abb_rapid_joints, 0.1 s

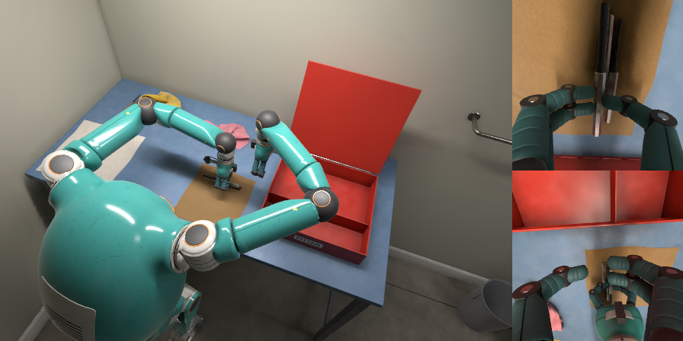R joints 112 76 -71 109 -75 94 53, 469 -222 149, 1 0 -100, -99 -12 -1, 23, tips 0 -20 130, 12 19 131, -12 19 131. L joints 112 23 -77 90 -89 87 98, 420 -101 28, -1 0 -100, 99 12 -1, 8, tips 0 14 129, 12 -11 131, -12 -11 130. Torso joints 417. Base. Camera -192 -463 1053, 57 22 -79, 45 -89 7
T_ROB_R: MoveAbsJ [112.0,76.3,-71.3,109.5,-75.1,94.4,52.6], vmax, fine, tool0;
T_ROB_R: g_MoveTo 22.6;
T_ROB_R: Set_thumb [0.0,-20.3,129.9];
T_ROB_R: Set_index [11.5,19.4,130.8];
T_ROB_R: Set_middle [-11.5,19.4,131.0];
T_ROB_L: MoveAbsJ [112.4,22.6,-77.3,89.6,-88.5,86.6,97.7], vmax, fine, tool0;
T_ROB_L: g_MoveTo 8.2;
T_ROB_L: Set_thumb [0.0,14.4,129.3];
T_ROB_L: Set_index [11.5,-10.9,130.8];
T_ROB_L: Set_middle [-11.5,-10.9,129.8];
Set_torso [417.3];
Set_base [0.0,0.0,0.0];

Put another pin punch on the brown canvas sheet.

T_ROB_R: MoveAbsJ [111.9,76.5,-71.3,109.6,-75.1,94.3,52.5], vmax, fine, tool0;
T_ROB_R: g_MoveTo 22.4;
T_ROB_R: Set_thumb [0.0,-21.0,129.8];
T_ROB_R: Set_index [11.5,18.7,130.7];
T_ROB_R: Set_middle [-11.5,19.5,130.9];
T_ROB_L: MoveAbsJ [111.5,22.2,-78.1,89.6,-89.7,85.6,97.8], vmax, fine, tool0;
T_ROB_L: g_MoveTo 0.0;
T_ROB_L: Set_thumb [0.0,11.1,127.1];
T_ROB_L: Set_index [11.5,-7.4,128.6];
T_ROB_L: Set_middle [-11.5,-9.1,129.1];
